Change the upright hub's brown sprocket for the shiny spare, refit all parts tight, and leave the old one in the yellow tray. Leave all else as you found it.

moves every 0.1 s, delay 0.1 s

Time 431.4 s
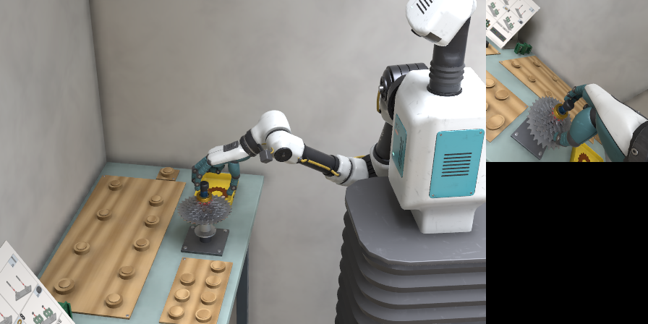C531 R484757648475597499403475499068t514506624i524589625m506590625r490541566l479539560e590754656

R501498502i499497501
R502498504m500498500
R503498505m500498500
R503499506i498496500m500499500
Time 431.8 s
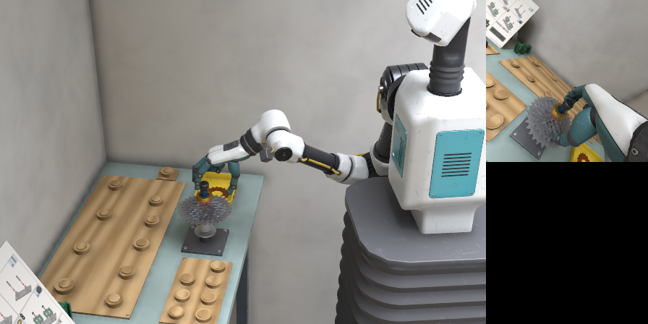C531 R484757649474597499403474499068t514506624i525590626m507588626r490541566l479539560e590753658

R503499506i498495500
R503499507i498493500
R504498506i498492500
R506498505i499491500
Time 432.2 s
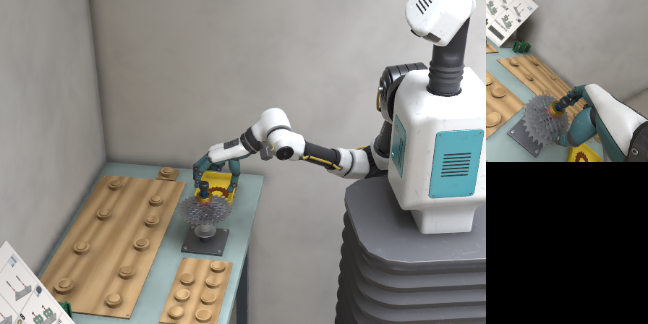C531 R485757651475597499403475499068t514506624i524591625m506587626r490541566l479539560e592751663

R507499503i499491500
R507499502i500491500
R507498502i501491500
R508498501i501492500
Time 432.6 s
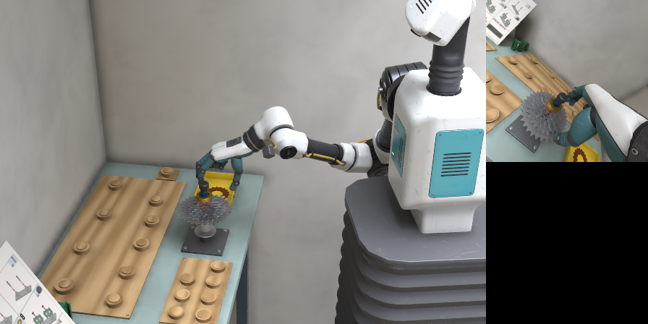C531 R487757654475597500403475499066t514506624i522586625m506587626r490541566l479539560e595747669

R507498498
R506499495i501497500
R506499494i502500500
R506499494i502502500
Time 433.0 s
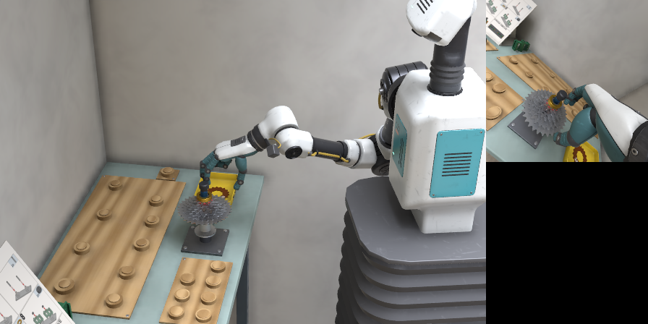C531 R489757654474597500403474499063t514506624i522580625m506587626r490541566l479539560e597746671

R505499493i502504500
R503499493i502505500
R502499492i502506501
R501499491i502507501
